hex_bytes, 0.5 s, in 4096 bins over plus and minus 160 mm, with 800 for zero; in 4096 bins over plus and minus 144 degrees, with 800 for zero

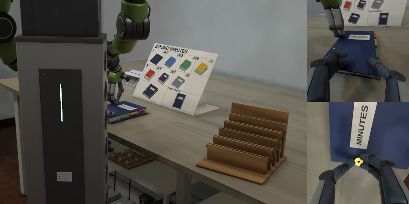R -164 522 1819, -3 100 -3, -51 -4 -86, 10, tips 0 -15 144, 12 13 145, -12 12 145. L -190 523 1658, 50 40 77, 79 15 -59, 50, tips 0 34 145, 12 -33 147, -12 -33 147. Base. Camera 565, 1 28 96, 100 -2 0

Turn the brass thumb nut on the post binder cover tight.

8118107FC8017E5B8AFFF80081B7F68007E77FB8007DD7F98008008008008008008B5800800800800800800800800800800800800
